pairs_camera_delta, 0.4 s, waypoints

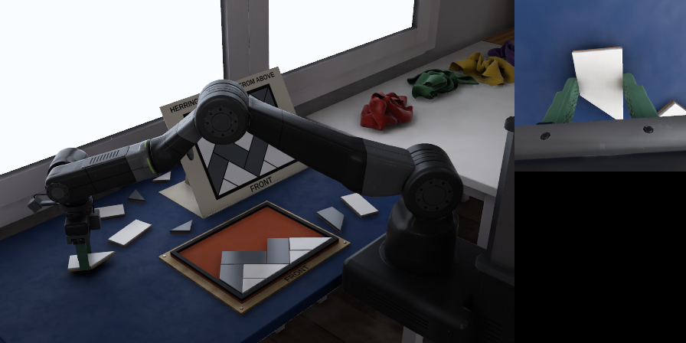R -388 192 1498, 2 88 47, -15 -47 87, 50. Base. Camera 903, -1 -88 -47

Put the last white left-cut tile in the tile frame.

position x=+63 y=-27 z=-17 rotation rx=+0.4 ry=+19.8 rz=+10.7 grip=-6 | base forward=+0 left=+0 turn_left=+0.0
